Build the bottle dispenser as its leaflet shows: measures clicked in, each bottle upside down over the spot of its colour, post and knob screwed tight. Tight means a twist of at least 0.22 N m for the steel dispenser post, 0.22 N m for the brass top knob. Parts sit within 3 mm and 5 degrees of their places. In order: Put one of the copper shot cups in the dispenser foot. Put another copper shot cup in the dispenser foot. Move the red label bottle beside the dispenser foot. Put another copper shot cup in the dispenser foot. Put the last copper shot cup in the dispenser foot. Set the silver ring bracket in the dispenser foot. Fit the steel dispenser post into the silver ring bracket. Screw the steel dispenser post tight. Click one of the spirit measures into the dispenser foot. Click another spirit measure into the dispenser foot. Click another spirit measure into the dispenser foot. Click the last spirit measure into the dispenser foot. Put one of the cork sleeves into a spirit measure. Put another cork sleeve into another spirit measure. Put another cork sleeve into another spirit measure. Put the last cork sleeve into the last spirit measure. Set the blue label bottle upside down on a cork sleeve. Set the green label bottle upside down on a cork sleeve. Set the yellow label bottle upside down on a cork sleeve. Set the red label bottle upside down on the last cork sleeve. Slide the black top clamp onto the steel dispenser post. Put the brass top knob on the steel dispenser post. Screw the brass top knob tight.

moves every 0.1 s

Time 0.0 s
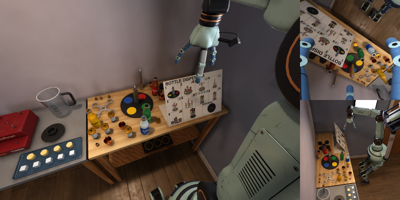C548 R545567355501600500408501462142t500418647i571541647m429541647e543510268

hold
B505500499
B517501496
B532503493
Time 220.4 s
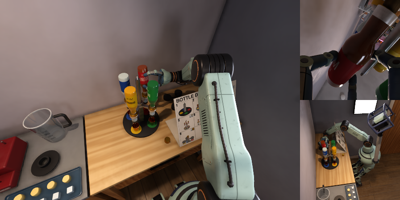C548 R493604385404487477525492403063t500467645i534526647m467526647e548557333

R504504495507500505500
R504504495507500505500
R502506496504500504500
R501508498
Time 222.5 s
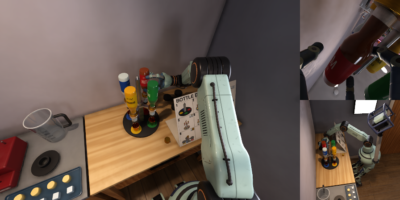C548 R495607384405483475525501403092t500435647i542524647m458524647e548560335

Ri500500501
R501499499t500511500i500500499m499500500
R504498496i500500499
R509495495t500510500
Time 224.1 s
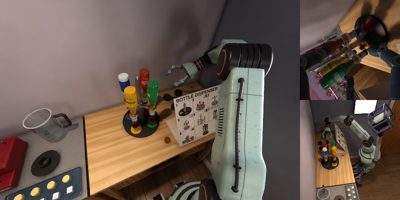C548 R534615391421559483555554436083t500450647i542524646m457525647e561546325

R513533515522481477500
R511533515521480477500
R510533514520478478500
R509534514519476479500
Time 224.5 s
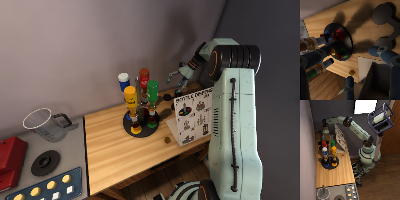C548 R540630398450586486585545474083t500450647i542524646m457525647e556547327

R509535514518474479500
R509536515517472479500
R509538515515469479500
R510542516512470481500
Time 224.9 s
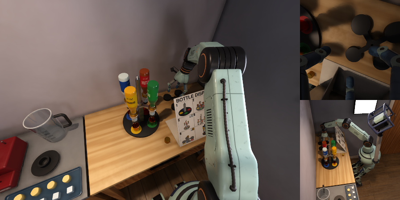C548 R546646405483598495596518522083t500450647i542524646m457525647e549550329

R512549519509475484500
R511547517505482489500
R507533510
R503517504
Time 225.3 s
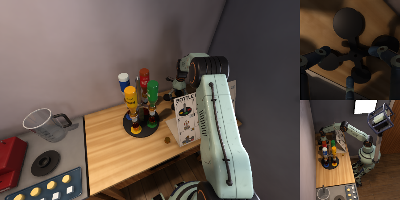C548 R551664412500600500588500548083t500450647i542524646m457525647e547561335

hold
R500502499500500500500
hold
hold
hold
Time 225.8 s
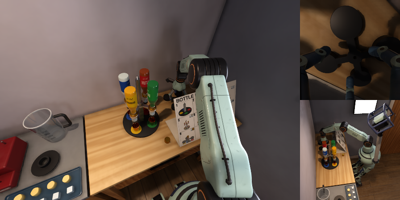C548 R551665412500600501588500548083t500450647i542524646m457525647e547562335

R500510500t500505500i496498500m504497500
R500519500t500501500i498499500m501499500
R500519500501501499500t500508499i489494499m511494499
R500515500t500505500i496498500m504498500
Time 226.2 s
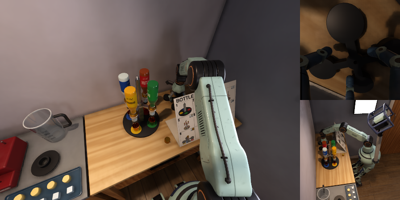C548 R551671412501600501588499548075t500453647i539522646m461523646e547565337

R500508500500500500500t500505500i496498500m504498500
Rt500504500i498499500m503498500
R500500500t500504499i495497499m506497499
Rt500515496i481489494m519489494
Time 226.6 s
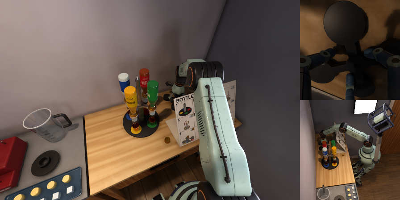C548 R551673412501600501588499548062t500460646i534519646m467519646e547566337

Rt500503500i497498500m503498500
Rt500501502i500500502m500500502
Rt500501502i505504502m496503502
Ri503502501m498502501
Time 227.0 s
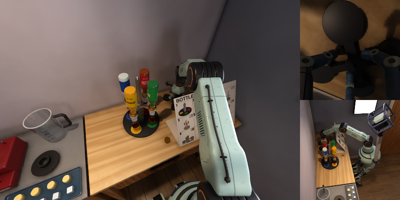C548 R551673412501600501588499548052t500466647i529517646m471517646e547566337

Rt500505500
Rt500505500
Rt500505500
Rt500505500
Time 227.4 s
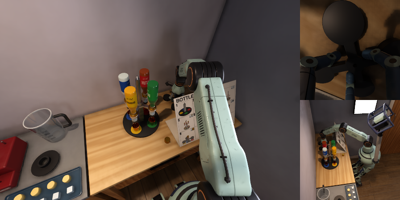C548 R551673412501600501588499548049t500472647i531518646m470517646e547566337

Rt500505500
Rt500505500
Rt500505500
Rt500505500
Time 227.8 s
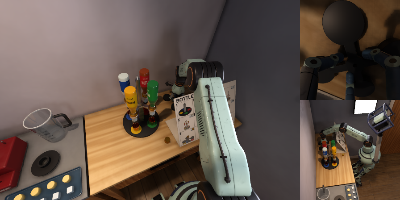C548 R551673412501600501588499548045t500479646i531518646m470517646e547566337

Rt500505500
Rt500505500
Rt500505500
Rt500505500
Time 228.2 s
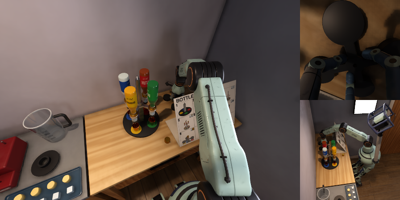C548 R551673412501600501588499548041t500485647i531518646m470517646e547566337

Rt500503500
Rt500507496i490494497m510494497
Rt500513492i480488492m520488492
Rt500518488i474485487m526485487
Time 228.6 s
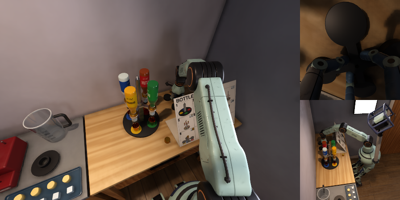C548 R551674412501600501588499548028t500491644i526514645m475514645e547566337

Rt500512493i481491492m519490492
hold
Rm519491492
Ri481491492
Rt500512493i480490491m520490491
R500499500i479490491
R499494499t500513492m521490490
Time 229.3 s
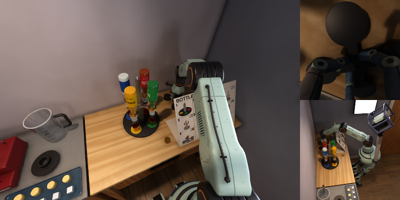C548 R551673412501600501588499548026t500492643i525513644m476513645e547566337

R498486498i478490490
R495470494
R492455490
R490444488500498500500
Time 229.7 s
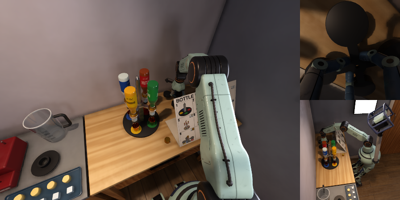C548 R549662410501600501588499548026t500492643i525514645m476513645e546557333

R488438486500494500500
R488437485500488500500
R488437485500481500500
R487437485501475500500
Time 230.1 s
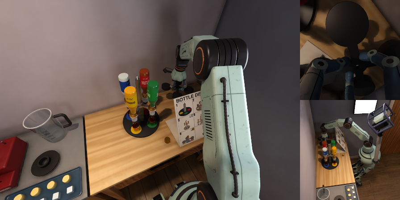C548 R544635404500600502578498562026t500492643i525514645m476513645e543540321

R487437485501473500500t500512493i478489489m522490489
R486436484501471500500
R485438483501471500500
R483439482501471500500
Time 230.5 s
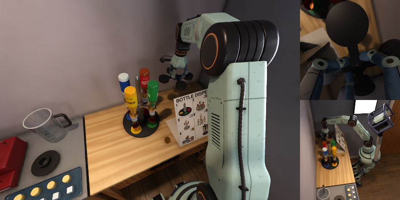C548 R538608397499600505546496589026t500492643i525513645m476513645e541529308

R481440481501471499500
R477442479501470499500
R473445477501470499500
R467455474502472499500
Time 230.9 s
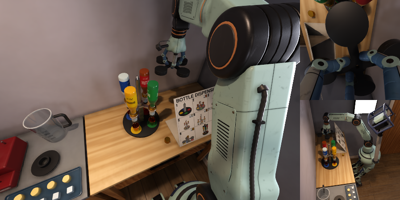C548 R528583388498600506505494600026t500492643i525513645m476513645e539521297

R461466471502473499500
R453480468501475499500
R447491467501478499500
R445501467501485500500t500511494m523491489
